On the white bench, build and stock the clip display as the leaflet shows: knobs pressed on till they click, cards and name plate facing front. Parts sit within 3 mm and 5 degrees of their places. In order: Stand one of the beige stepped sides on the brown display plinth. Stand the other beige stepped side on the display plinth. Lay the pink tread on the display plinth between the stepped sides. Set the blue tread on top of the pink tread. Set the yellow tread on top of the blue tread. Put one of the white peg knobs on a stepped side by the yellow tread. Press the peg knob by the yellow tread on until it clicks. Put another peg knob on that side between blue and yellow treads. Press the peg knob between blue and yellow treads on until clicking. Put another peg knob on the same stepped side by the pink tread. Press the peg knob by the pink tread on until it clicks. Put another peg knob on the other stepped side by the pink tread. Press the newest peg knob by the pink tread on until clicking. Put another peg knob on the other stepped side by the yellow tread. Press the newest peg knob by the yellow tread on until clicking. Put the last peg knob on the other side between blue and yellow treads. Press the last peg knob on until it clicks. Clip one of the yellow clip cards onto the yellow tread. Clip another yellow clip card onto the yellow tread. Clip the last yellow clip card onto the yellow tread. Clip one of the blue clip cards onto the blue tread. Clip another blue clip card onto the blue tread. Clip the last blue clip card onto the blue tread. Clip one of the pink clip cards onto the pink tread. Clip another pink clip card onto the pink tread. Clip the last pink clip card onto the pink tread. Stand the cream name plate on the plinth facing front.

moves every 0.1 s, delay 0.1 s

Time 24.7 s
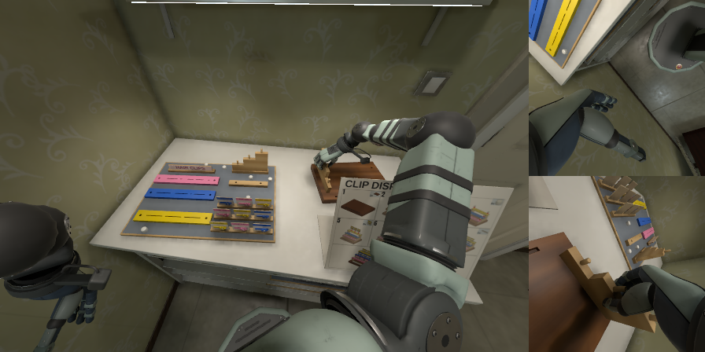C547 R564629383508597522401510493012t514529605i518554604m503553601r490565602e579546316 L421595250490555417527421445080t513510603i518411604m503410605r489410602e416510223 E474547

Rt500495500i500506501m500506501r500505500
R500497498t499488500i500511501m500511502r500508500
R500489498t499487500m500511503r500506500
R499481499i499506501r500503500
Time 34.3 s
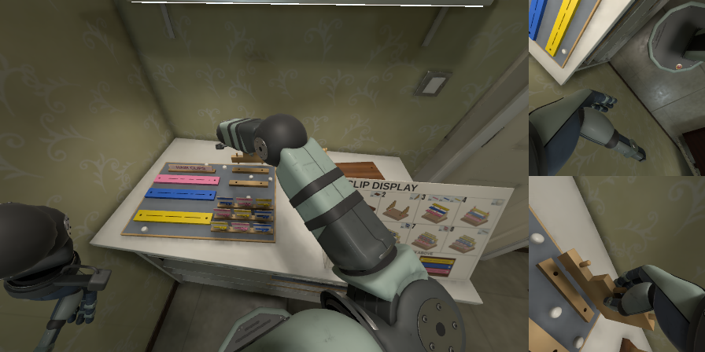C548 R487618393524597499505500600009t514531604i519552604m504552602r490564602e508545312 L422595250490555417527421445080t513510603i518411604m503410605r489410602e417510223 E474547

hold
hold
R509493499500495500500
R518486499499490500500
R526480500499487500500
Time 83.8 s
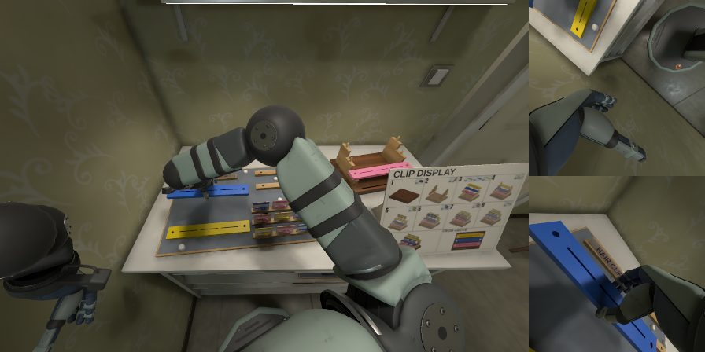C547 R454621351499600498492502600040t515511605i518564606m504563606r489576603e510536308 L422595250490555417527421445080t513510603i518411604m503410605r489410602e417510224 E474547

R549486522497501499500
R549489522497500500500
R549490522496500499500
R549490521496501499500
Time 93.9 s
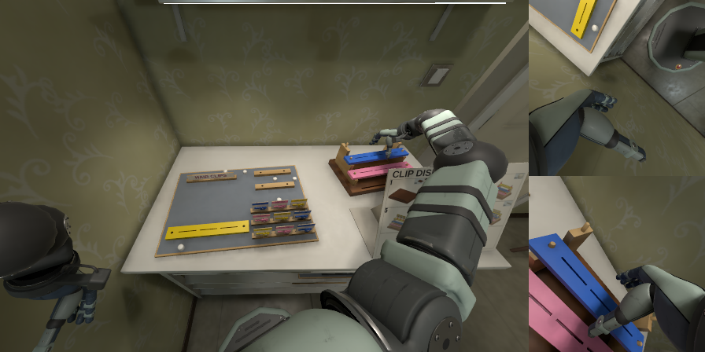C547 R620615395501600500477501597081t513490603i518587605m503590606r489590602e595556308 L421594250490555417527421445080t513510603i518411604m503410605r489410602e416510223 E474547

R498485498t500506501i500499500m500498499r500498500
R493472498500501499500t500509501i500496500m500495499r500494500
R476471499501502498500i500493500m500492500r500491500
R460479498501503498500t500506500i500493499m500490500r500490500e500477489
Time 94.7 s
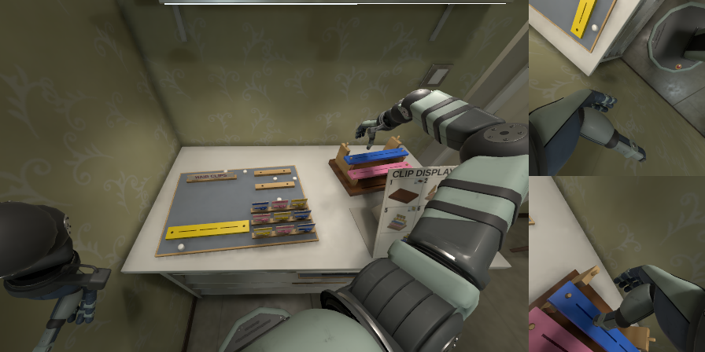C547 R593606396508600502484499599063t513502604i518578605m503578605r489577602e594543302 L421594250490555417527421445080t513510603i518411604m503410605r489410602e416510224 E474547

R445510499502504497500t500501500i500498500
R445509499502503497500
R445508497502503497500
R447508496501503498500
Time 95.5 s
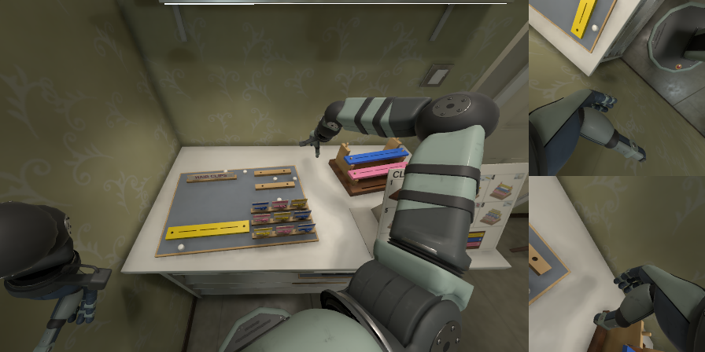C547 R546615392516599504494497600060t513503604i518575605m503576605r489576602e573536313 L421595250490555417527421445080t513510603i518411604m503410605r489410602e416510223 E474547

R448507483501502499500
R450507480501501500500
R452507476501501501500
R453506474500501501500
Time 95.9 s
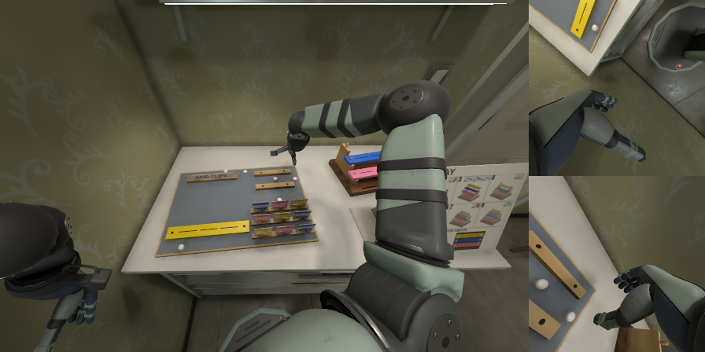C547 R524618384517598505496496600060t513503604i518575605m503576605r489576602e557534317 L422595250490555417527421445080t513510603i518411604m503410605r489410602e416510223 E474547

R454506472500500502500
R456506470500500502500e470501502
R457506466499500502500
R459505465499499503500
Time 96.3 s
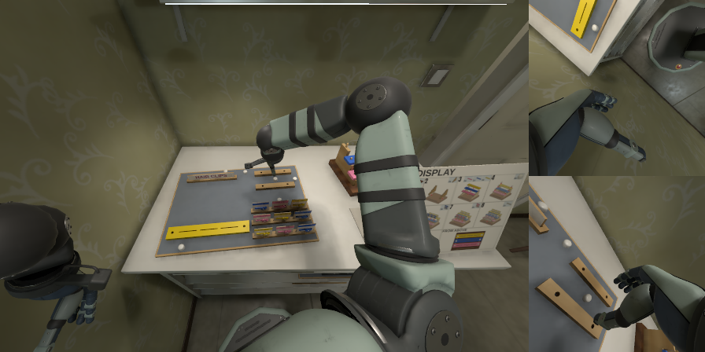C547 R504621371514599504497496600060t513503604i518575605m503576605r489576602e543533317 L422595250490555417527421445080t513510603i518411604m503410605r489410602e416510223 E474547

R461505464499499503500
R461505462499499503500
R461505462499499503500
R462505462499498504500
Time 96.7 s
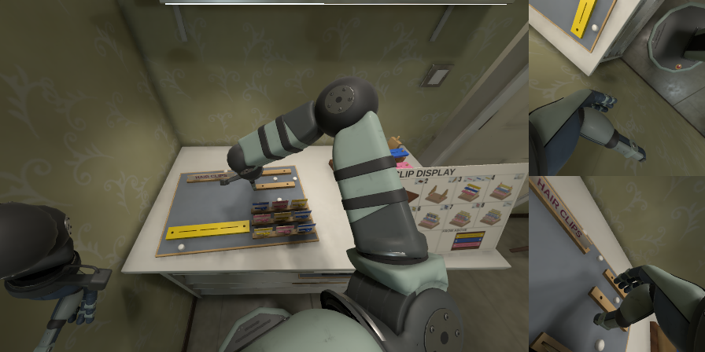C547 R487624355510599503495497600060t513503604i518575605m503576605r489576602e529532314 L422595250490555417527421445080t513510603i518411604m503410605r489410602e416510224 E474547

R462505462499498504500
R463505462499499503500
R463505462499499503500e469508489
R462505462499499504500
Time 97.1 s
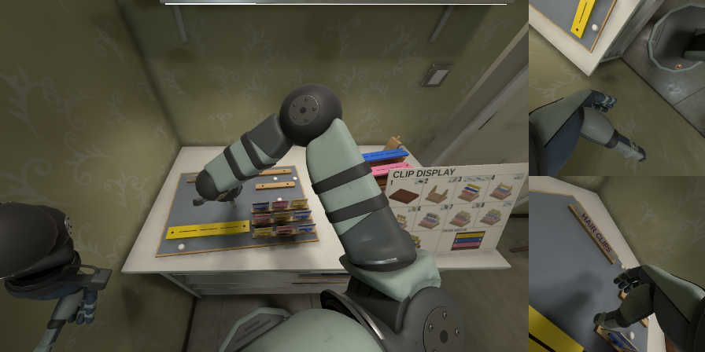C547 R469627338505600502493498600060t513503604i518575605m503576605r489576602e515534309 L422595250490555417527421445080t513510603i518411604m503410605r489410602e417510224 E474547

R463505463499499504500
R464506464499498503500
R469513468499498503500
R478519476499499502500
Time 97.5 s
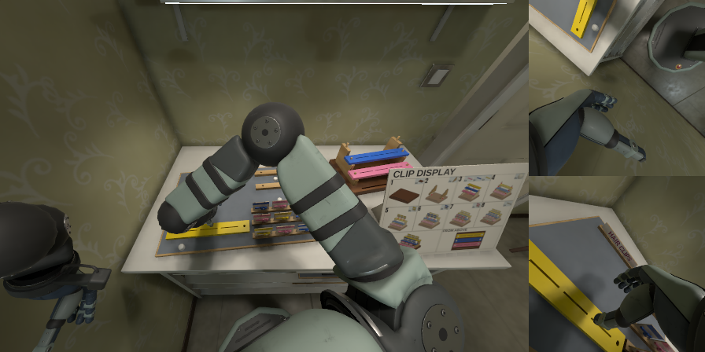C547 R454630323500600501491499600060t513503604i518575605m503576605r489576602e501538302 L422594250490555417527421445080t513510603i518411604m503410605r489410602e417510224 E474547

R489522487
R498519497500500501500
R501511500
hold
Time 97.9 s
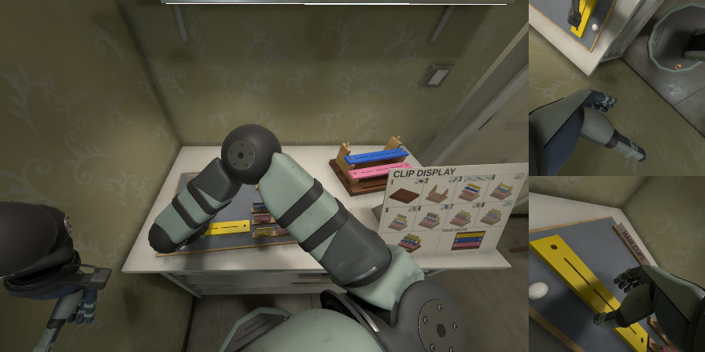C547 R450638320499600500491500600060t513503604i518575605m503576605r489576602e496544300 L422594250490555417527421445080t513510603i518411604m503410605r489410602e417510224 E474547

hold
hold
hold
hold
hold
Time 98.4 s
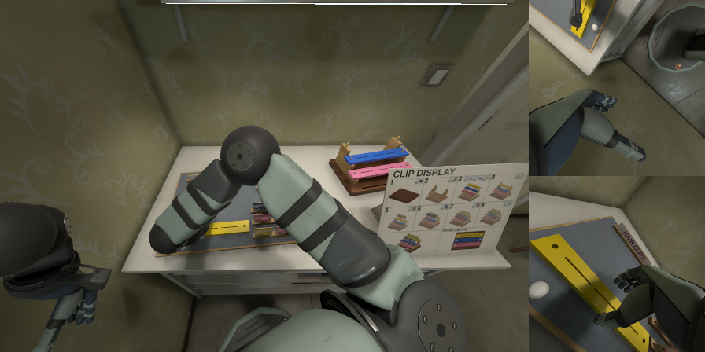C547 R450638320499600500491500600060t513503604i518575605m503576605r489576602e496544301 L422594250490555417527421445080t513510603i518411604m503410605r489410602e417510224 E474547

hold
R503500500
R504500501
R503500501
hold
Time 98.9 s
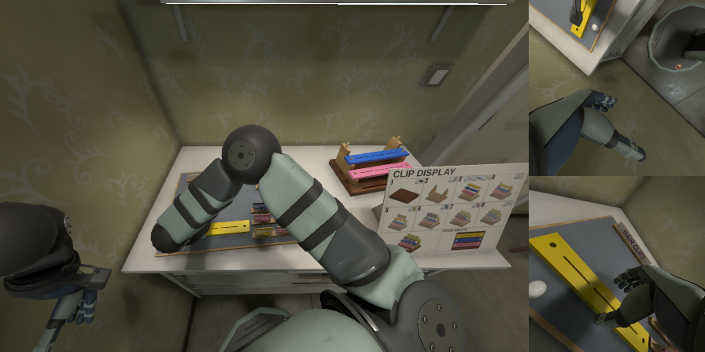C547 R451639320499600500491500600060t513503604i518575605m503576605r489576602e496544301 L422594250490555417527421445080t513510603i518411604m503410605r489410602e417510224 E474547

hold
R501506500
R502512501
R502512501
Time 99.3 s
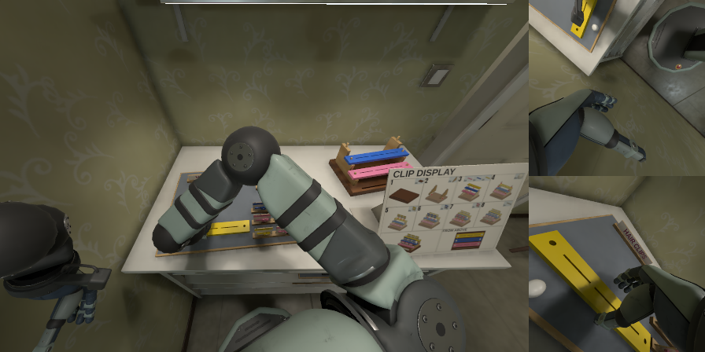C547 R451641321499600500491500600060t513503604i518575605m503576605r489576602e496546301 L422594250490555417527421445080t513510603i518411604m503410605r489410602e417510224 E474547

R502510500
R502506499
hold
hold
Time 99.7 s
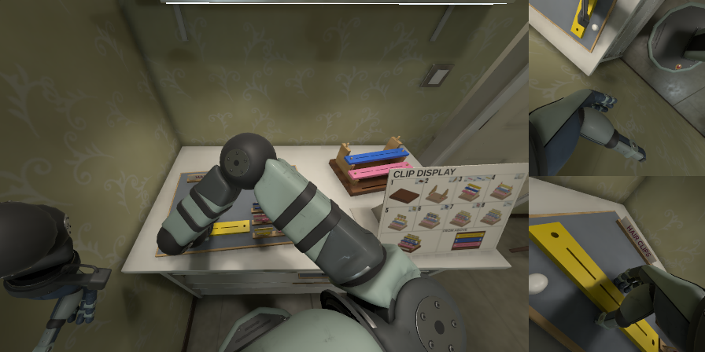C547 R451644321499600500491500600060t513503604i518575605m503576605r489576602e495548302 L422594250490555417527421445080t513510603i518411604m503410605r489410602e417510224 E474547

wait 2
Rt502513500i500489500m500492500
Ri500490500m500493501
Ri500491500m500493501
Rt501506500i500492500m500493501
Rt501507500m500493500
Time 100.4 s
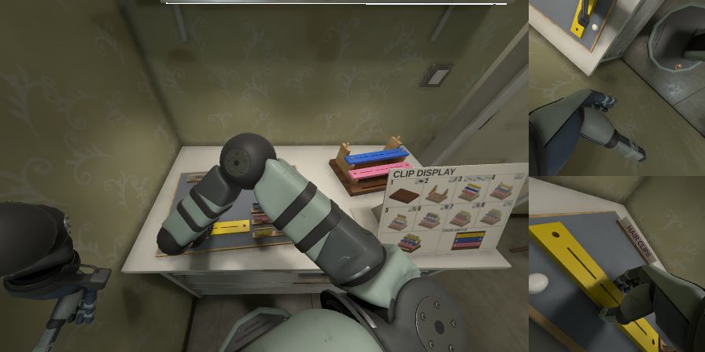C547 R451644321499600500491500600042t514513605i518567606m503568606r489576602e495548302 L422594250490555417527421445080t513510603i518411604m503410605r489410602e417510224 E474547

Rt501508500m500492500
Rt500509499i500495500m500491499
Rm500491498
Rt500510499
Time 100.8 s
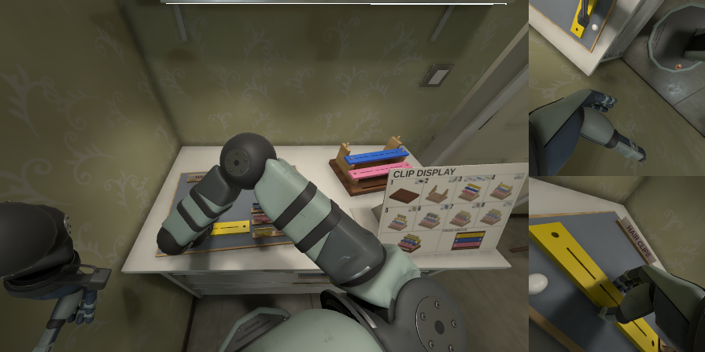C547 R451644321499600500491500600040t515512605i518565606m503564607r489576602e495547302 L422594250490555417527421445080t513510603i518411604m503410605r489410602e417510224 E474547

hold
hold
R501492500
R501484500
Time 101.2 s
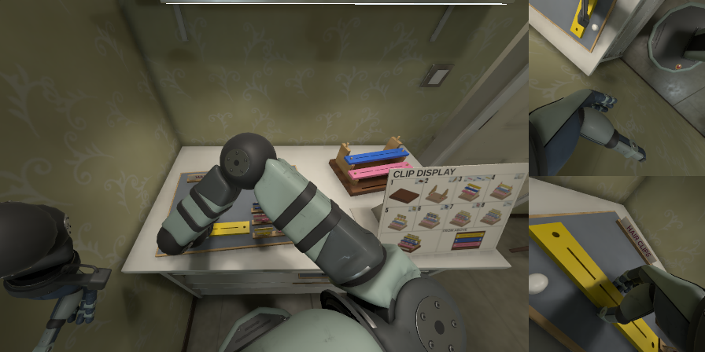C547 R451644321499600500491500600040t515512605i518564606m503564606r489576602e495547302 L422594250490555417527421445080t513510603i518411604m503410605r489410602e417510224 E474547

R501479500
R502478500
R501482499
R501487499
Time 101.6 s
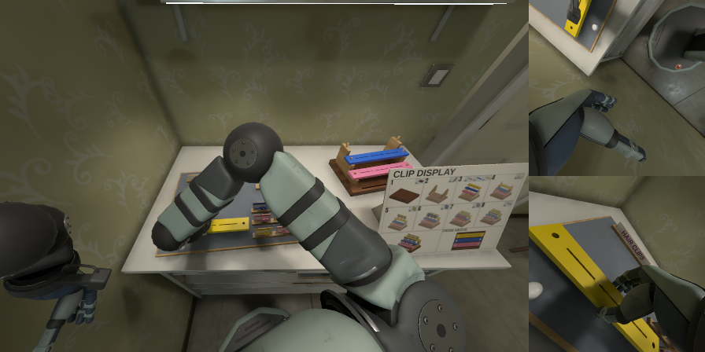C547 R451635321499600500491500600040t515512605i518564606m503564606r489576602e498541301 L422594250490555417527421445080t513510603i518411604m503410605r489410602e417510224 E474547

R501492500
hold
hold
hold
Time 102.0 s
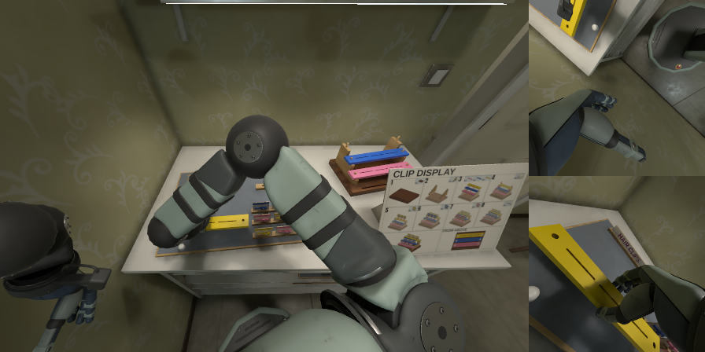C547 R451633321499600500491500600040t515512605i518564606m503564606r489576602e499540300 L422594250490555417527421445080t513510603i518411604m503410605r489410602e417510224 E474547

R504485500
R508472503e516484504
R521468511
R535470519500499500500
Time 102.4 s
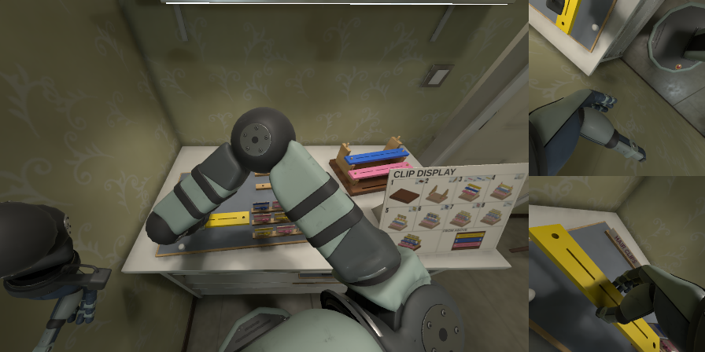C547 R454626322499600500491500600040t515512605i518564606m503564606r489576602e506533302 L422595250490555417527421445080t513510603i518411604m503410605r489410602e417510224 E474547

R542476525
R546482527500499500500
R547484527500499500500
R545484526500498500500
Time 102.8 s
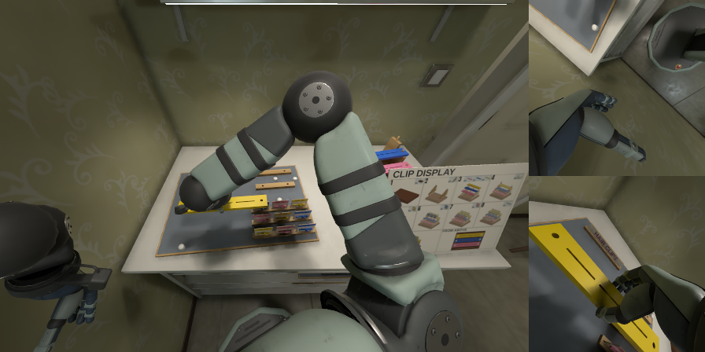C547 R472616333499600500489500599040t515512605i518564606m503564606r489576602e527526308 L422595250490555417527421445080t513510603i518411604m503410605r489410602e416510223 E474547

R545484526e555497510
R546485527500499500500e557501508
R546486527e555504503
R547486527500499500500e555506499
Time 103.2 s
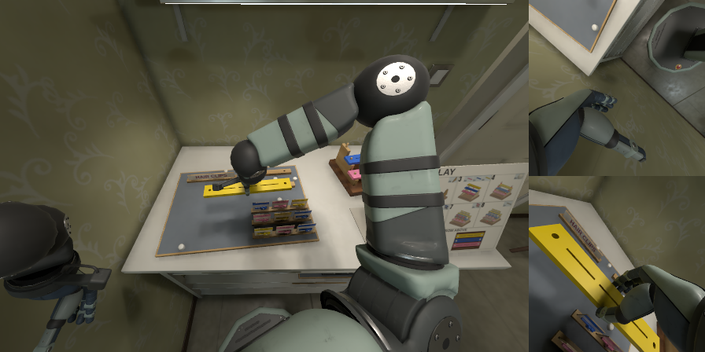C547 R491609345498600500487500599040t515512605i518564606m503564606r489576602e552525311 L422595250490555417527421445080t513510603i518411604m503410605r489410602e416510223 E474547

R546487526e553510497
R546488527500499500500
R546490527
R546491527501498499500
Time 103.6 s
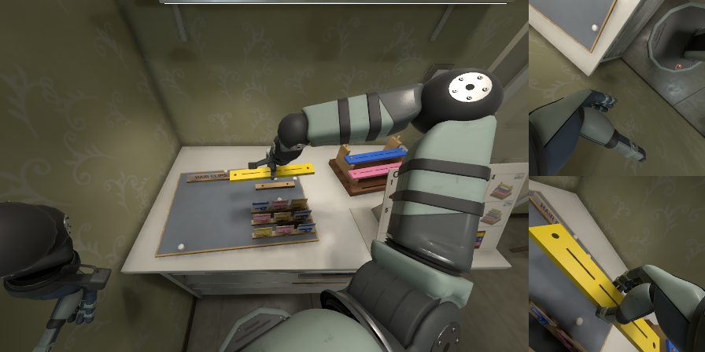C547 R511604357498600500485500599040t515512605i518564606m503564606r489576602e575531308 L421594250490555417527421445080t513510603i518411604m503410605r489410602e416510223 E474547

R546492527
R547493527500499500500
R546494527500499500500
R546495527500498500500
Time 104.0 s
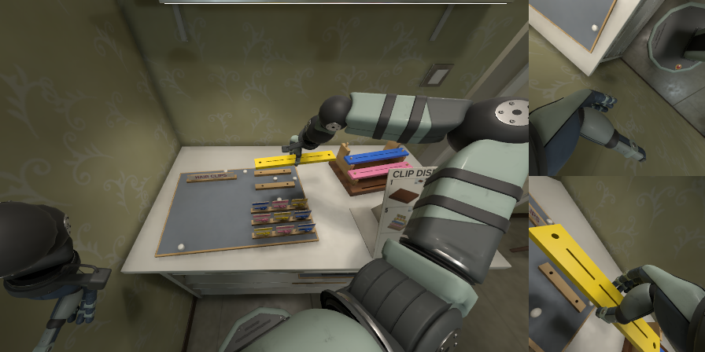C547 R532601370497600500483499599040t515512605i518564606m503564606r489576602e590539304 L421594250490555417527421445080t513510603i518411604m503410605r489410602e416510223 E474547

R546497527e518519496
R545498526
R546499527500499499500
R545499527501498500500
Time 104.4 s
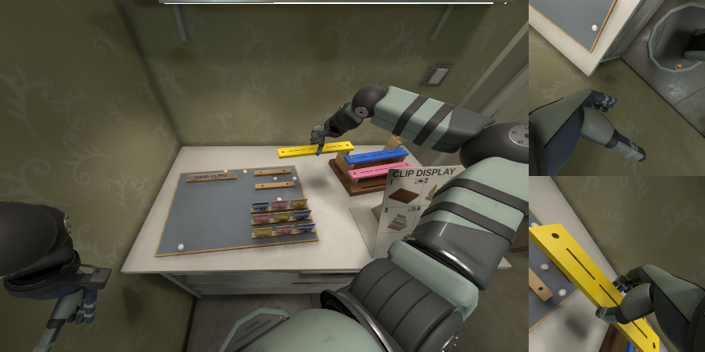C547 R552600383497600500481499598040t515512605i518564606m503564606r489576602e596545302 L421594250490555417527421445080t513510603i518411604m503410605r489410602e416510223 E474547

R546501527501498500500
R545501526
R546500527500499500500
R545500527500499500500
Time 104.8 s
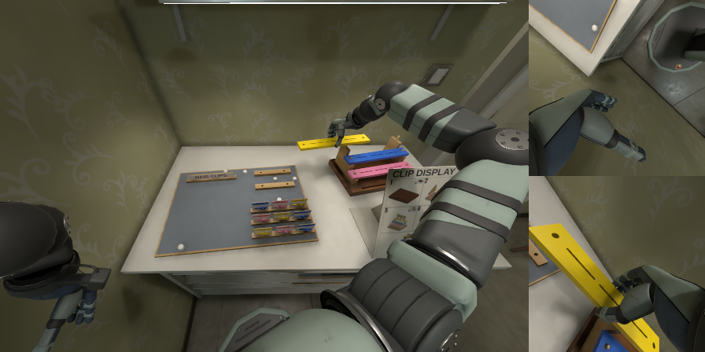C547 R573601395496600500479499598040t515512605i518564606m503564606r489576602e593547306 L421594250490555417527421445080t513510603i518411604m503410605r489410602e416510223 E474547

R542501526501499500500
R540501524501499500500
R531499518
R520498511
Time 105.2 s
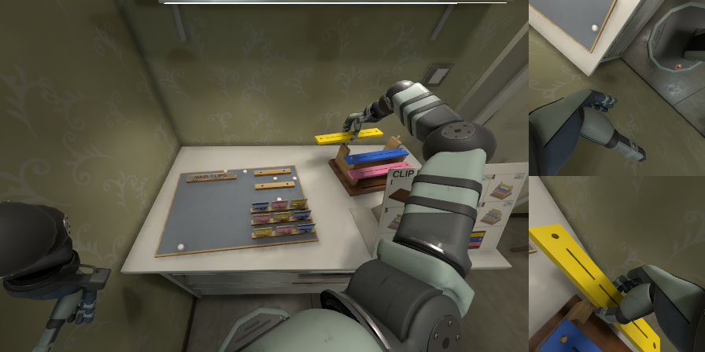C548 R591603407496600500476499597040t515512605i518564606m503564606r489576602e583552316 L421594250490555417527421445080t513510603i518411604m503410605r489410602e416510223 E474547

R509497504501500500500
hold
hold
hold
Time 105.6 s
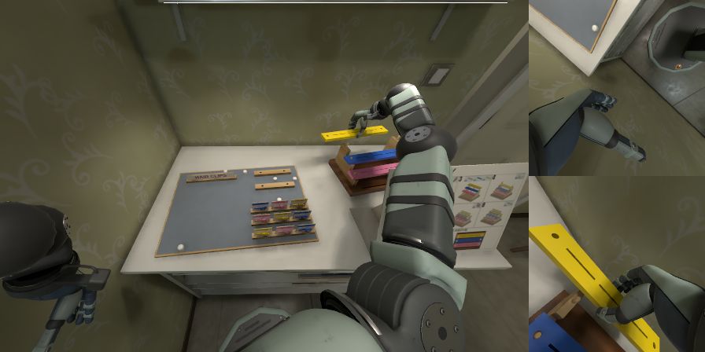C548 R595602409496600500476499597040t515512605i518564606m503564606r489576602e581555318 L421594250490555417527421445080t513510603i518411604m503410605r489410602e416510223 E474547

R500499498
hold
B498496500
B493485499
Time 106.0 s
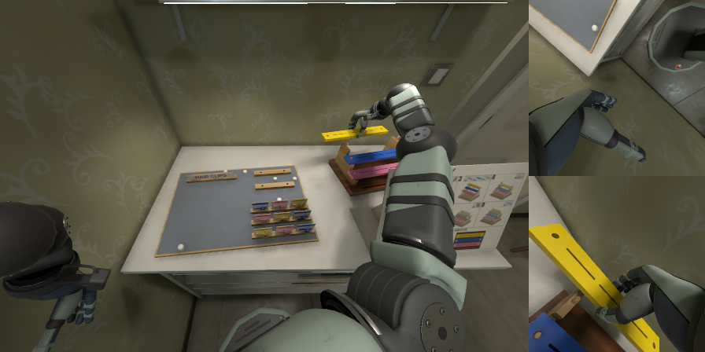C548 R595602409496600501476499597040t515512605i518564606m503564606r489576602e581555318 L421594250490555417527421445080t513510603i518411604m503410605r489410602e417510223 E474547

B486471499
B482462498
B481461498
B483466498
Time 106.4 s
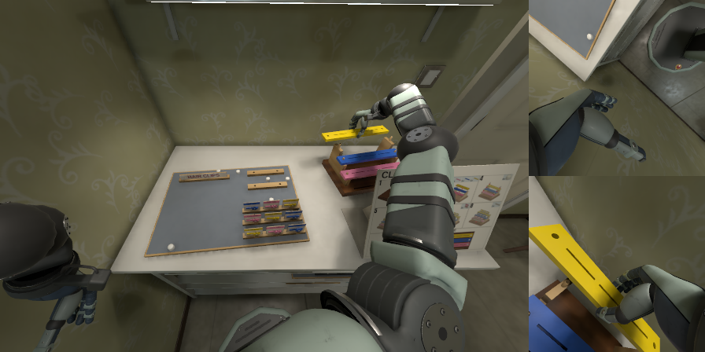C547 R596602409496600501476498597040t515512605i518564606m503564606r489576602e584555318 L422594250490555417527421445080t513510603i518411604m503410605r489410602e419510223 E474547

B489478499
hold
hold
hold
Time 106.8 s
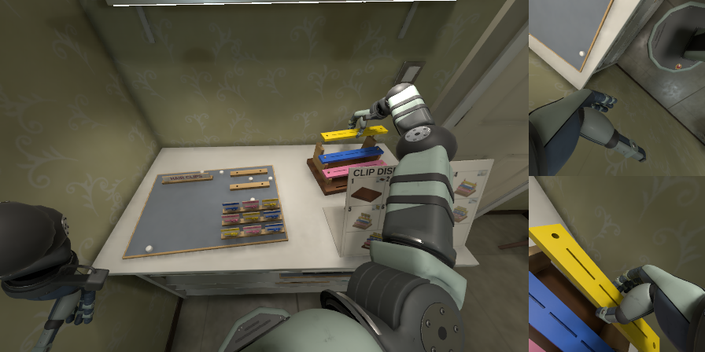C548 R593603409496600501476498597040t515512605i518564606m503564606r489576602e578554318 L420594250490555417527421445080t513510603i518411604m503410605r489410602e413510223 E474547

hold
hold
hold
hold
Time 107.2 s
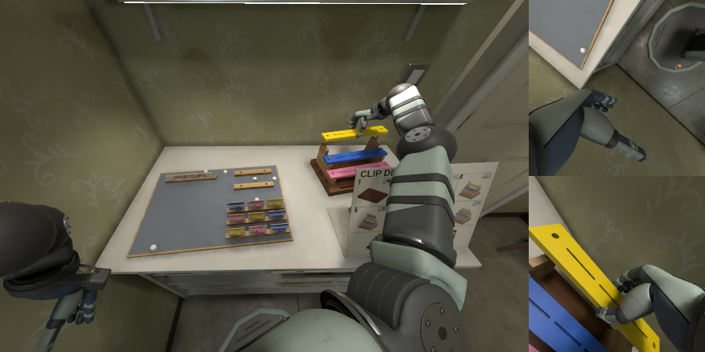C548 R595602409496600501476498597040t515512605i518564606m503564606r489576602e581555318 L422594250490555417527421445080t513510603i518411604m503410605r489410602e416510223 E474547

hold
hold
hold
R500492497
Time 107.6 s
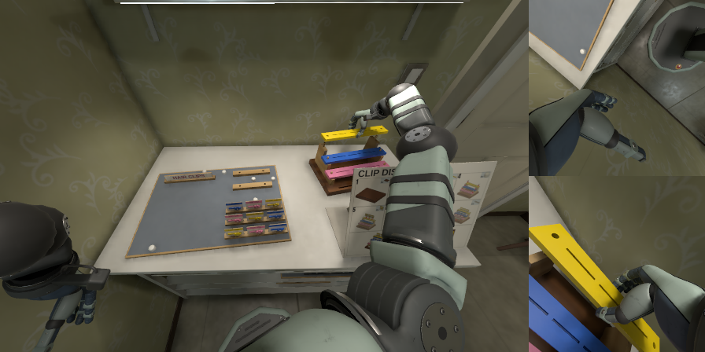C548 R595602409496600501476498597040t515512605i518564606m503564606r489576602e581555318 L421594250490555417527421445080t513510603i518411604m503410605r489410602e416510223 E474547

R501489497
R499496497
R498507497
R499507498
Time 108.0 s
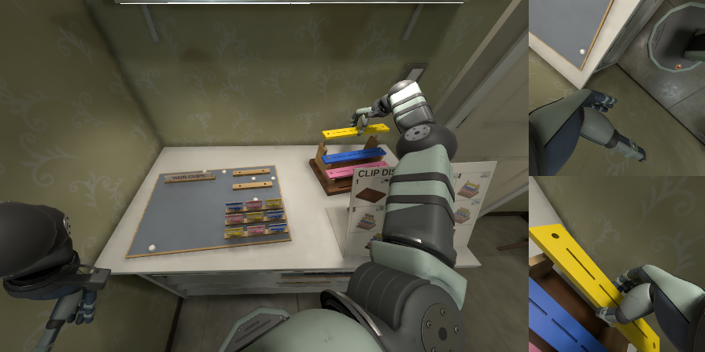C547 R595601409496600501476498597040t515512605i518564606m503564606r489576602e581554318 L421594250490555417527421445080t513510603i518411604m503410605r489410602e416510223 E474547

hold
hold
hold
hold
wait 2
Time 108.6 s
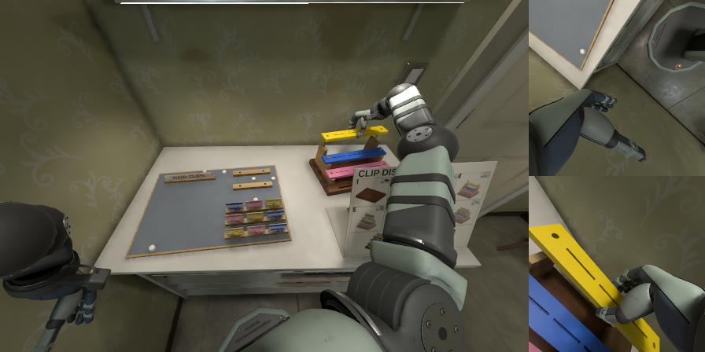C548 R595602409496600501476498597040t515512605i518564606m503564606r489576602e581554318 L421594250490555417527421445080t513510603i518411604m503410605r489410602e416510223 E474547

R498498496
R497498495
hold
hold
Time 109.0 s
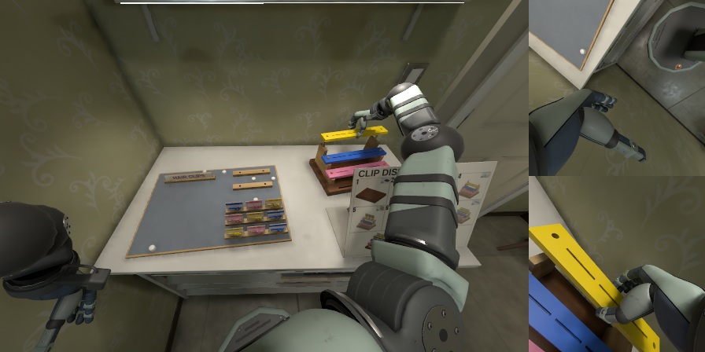C548 R594602408496600501476498597040t515512605i518564606m503564606r489576602e582553317 L421594250490555417527421445080t513510603i518411604m503410605r489410602e416510223 E474547

R499499498
hold
R499501498
R499506499
R499510499499500500500
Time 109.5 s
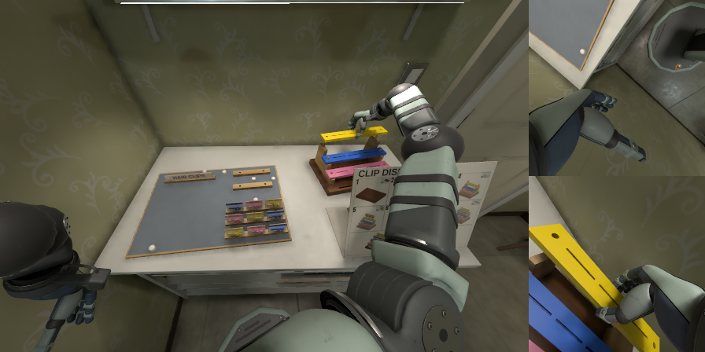C547 R594604409496600501476498597040t515512605i518564606m503564606r489576602e582554317 L421594250490555417527421445080t513510603i518411604m503410605r489410602e416510223 E474547

R499510499
R499507499500499500500
hold
R499499498500500500500
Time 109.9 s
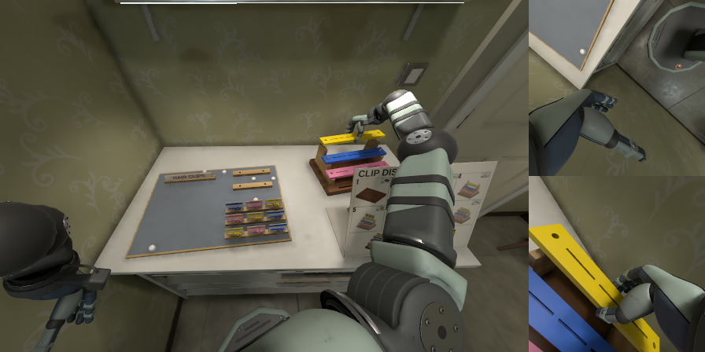C548 R594608409496600499476499597040t515512605i518564606m503564606r489576602e582556318 L421594250490555417527421445080t513510603i518411604m503410605r489410602e416510223 E474547

hold
R499498498
hold
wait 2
R500499498
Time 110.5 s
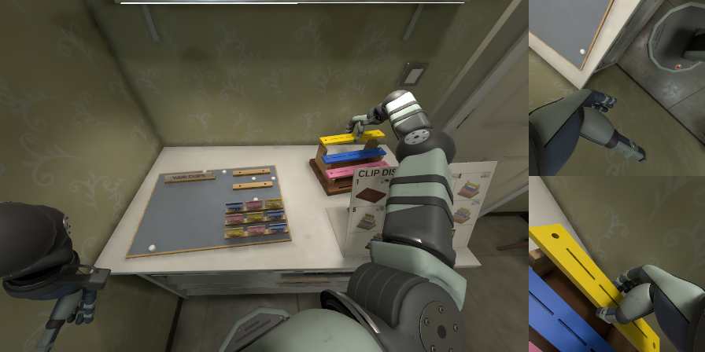C548 R594608409496600499476500597040t515512605i518564606m503564606r489576602e581557318 L421594250490555417527421445080t513510603i518411604m503410605r489410602e416510223 E474547

R500500499
hold
R499500498
R498500498
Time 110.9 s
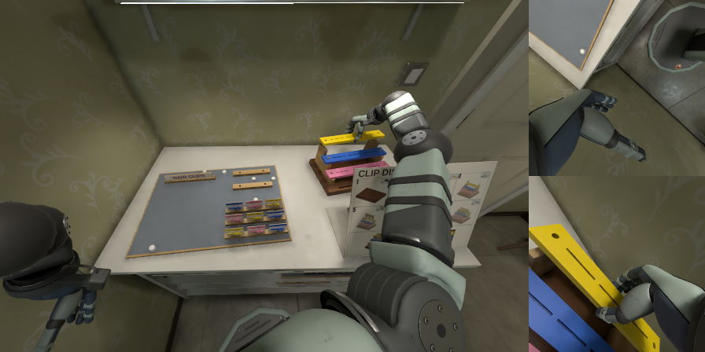C548 R594608409496600499476500597040t515512605i518564606m503563606r489576602e581557319 L421594250490555417527421445080t513510603i518411604m503410605r489410602e416510223 E474547

R498499497
R499499496
R501500497
hold
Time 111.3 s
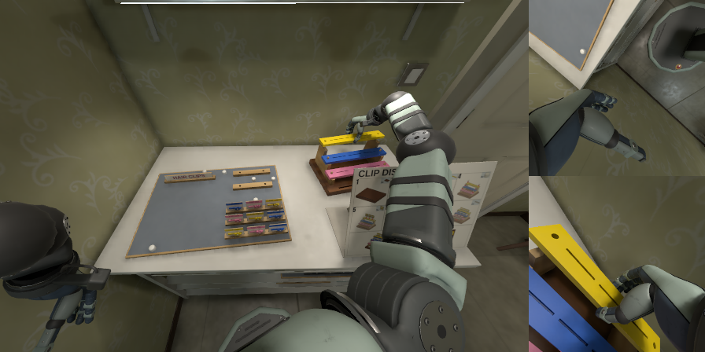C548 R594609409496600499476500597040t515512605i518564606m503563606r489576602e582557318 L421594250490555417527421445080t513510603i518411604m503410605r489410602e416510223 E474547

R499500498
R498500498
hold
R499499498
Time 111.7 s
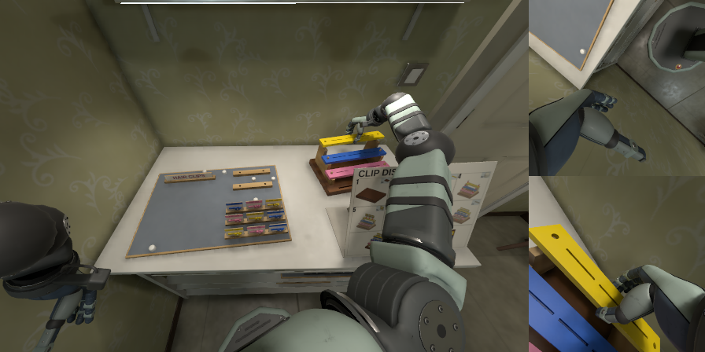C548 R594609409496600499476500597040t515512605i518564606m503563606r489576602e582557318 L421594250490555417527421445080t513510603i518411604m503410605r489410602e416510223 E474547

hold
hold
hold
R499502498
R499506497
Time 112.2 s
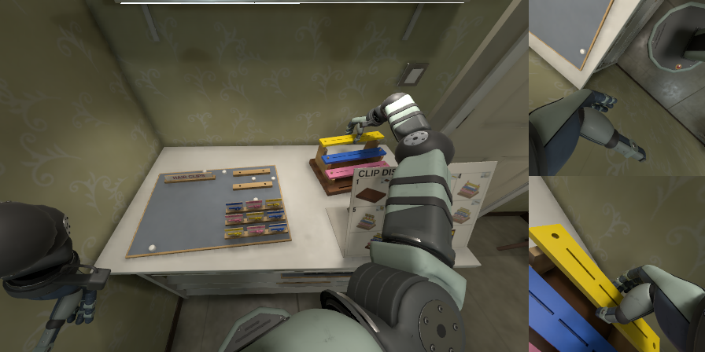C548 R594610409496600499476500597040t515512605i518564606m503563606r489576602e582558318 L421594250490555417527421445080t513510603i518411604m503410605r489410602e416510223 E474547

R499507497
R500506498
hold
hold
